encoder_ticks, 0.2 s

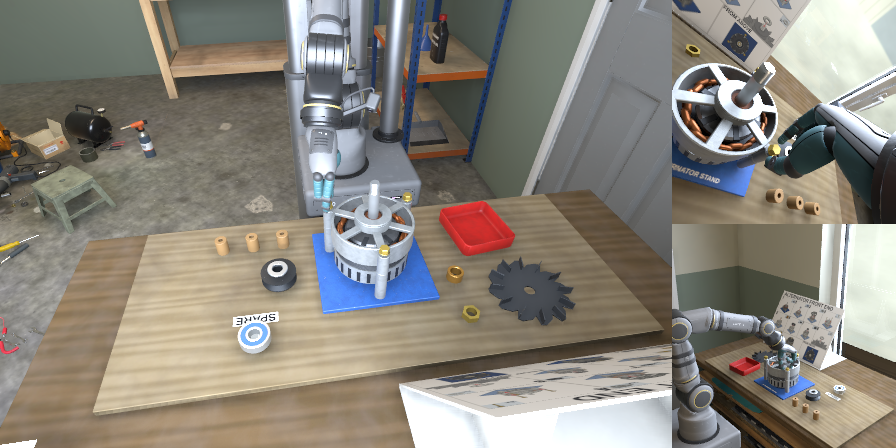R joints 0 -17 -12 125 -9 37 10, 417 -73 134, -2 1 -100, 96 -27 -2, 12, tips 13 21 104, 12 57 105, 6 36 60. Torso joints 404. Base. Camera 913 -127 527, -74 10 -67, 14 99 -1
2043,1850,1917,3467,1943,2466,2158,12,13,21,104,12,57,105,6,36,60,404,0,0,2048

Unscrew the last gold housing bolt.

2195,1904,2177,3423,1676,2627,2792,12,13,22,104,12,57,105,6,36,62,404,0,0,2048
